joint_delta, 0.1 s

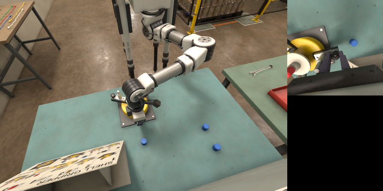R joints -26 97 89 99 83 89 17, 715 -208 107, 0 0 -100, 100 0 0, 27. Torso joints 642. Base. Camera 998 -224 679, -58 10 -81, 24 97 -5

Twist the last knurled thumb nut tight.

R500490491500509510814473 B500500500
